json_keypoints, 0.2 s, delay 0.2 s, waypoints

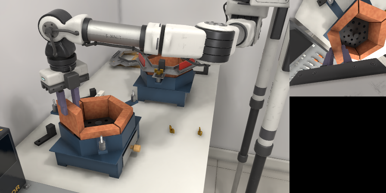R 676 439 980, 0 0 -100, -50 -86 0, 26. Base. Camera 306 975 1369, 25 -83 -50, -96 -28 0
{"arm": {"points": [675.5, 438.8, 1100.2, 687.4, 458.5, 980.2, 664.4, 419.0, 980.2]}, "base": [0.0, 0.0, 0.000]}

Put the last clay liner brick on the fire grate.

{"arm": {"points": [675.1, 438.9, 1091.0, 680.4, 446.9, 970.9, 670.0, 429.4, 971.0]}, "base": [0.2, 0.2, 0.000]}
